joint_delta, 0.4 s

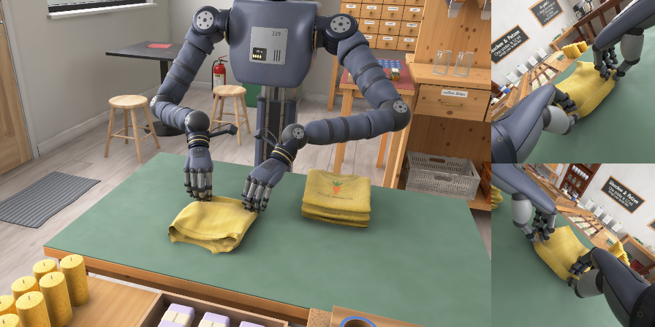R joints 24 25 -46 102 12 -53 34, 548 -46 20, 20 17 -97, 91 34 25, 1, tips 17 44 122, 20 61 125, 3 60 125, -13 54 122, -27 56 109. L joints 43 39 -72 103 14 -45 58, 554 82 21, 20 -17 -96, -91 33 -25, 1, tips 16 -44 121, 20 -60 125, 4 -60 126, -13 -53 122, -28 -56 109. Torso joints 695. Base. Camera 1461 321 583, -87 -25 -43, -29 96 3

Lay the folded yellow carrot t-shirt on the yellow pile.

R526498504512528453493499t503526486i500480492m501488495r500499500l500500500 L528502501515546467483499t504474486i500521492m501511495r500500500l500501500 B500500500
